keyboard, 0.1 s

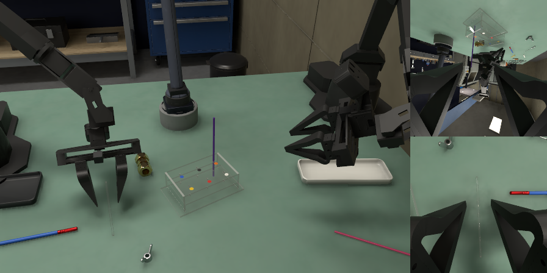R -190 512 513, 11 87 -47, -95 -4 -30, 37. L 153 393 537, -84 43 32, -34 4 -94, 46. Camera 552, 0 58 81, 100 1 0

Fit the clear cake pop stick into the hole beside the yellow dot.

R> f1 x5
